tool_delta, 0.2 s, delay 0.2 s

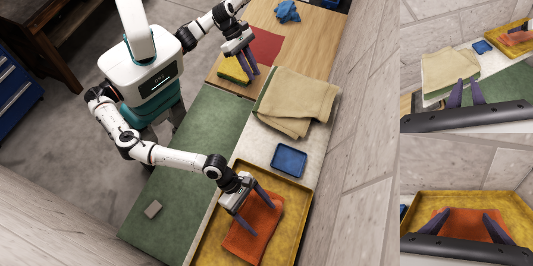R 199 876 108, 62 61 -50, -63 0 -78, 100. L 206 789 639, 51 71 -49, -70 0 -72, 22. Base. Camera 1298, -1 90 44, 100 1 0

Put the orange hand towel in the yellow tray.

R496482518491502506500 L500500500500500500500 B500500500
